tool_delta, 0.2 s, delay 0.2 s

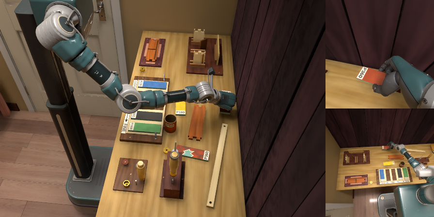R 299 1036 1002, 12 83 55, 98 -1 -19, 27, tips 15 18 124, 15 75 125, 6 45 62, -10 42 56, -22 42 51. Base. Camera 1094, 0 74 68, 100 0 0

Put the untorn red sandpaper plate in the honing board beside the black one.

R498448485516500477485t502521496i503480495m500500500r500500500l501499501
